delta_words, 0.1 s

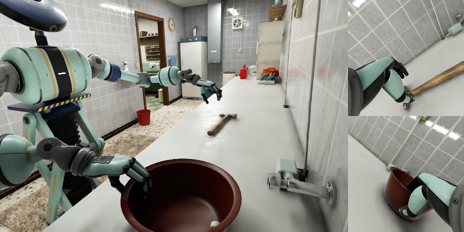R -103 321 404, 47 88 -5, 87 -48 -9, 33, tips 15 22 124, 21 70 125, 4 68 125, -12 67 121. L 205 262 1082, 31 94 -15, -84 34 43, 54, tips 15 -12 125, 24 -82 126, 6 -81 125, -10 -40 66. Camera 1305, -2 30 95, 100 5 0

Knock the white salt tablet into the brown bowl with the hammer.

R left 2 up 8 tipaway 0 open 19t500490500i500511500m500512500r500514500 L right 0 tipaway 0 open 1t500500500i500500500m500500500r500500500
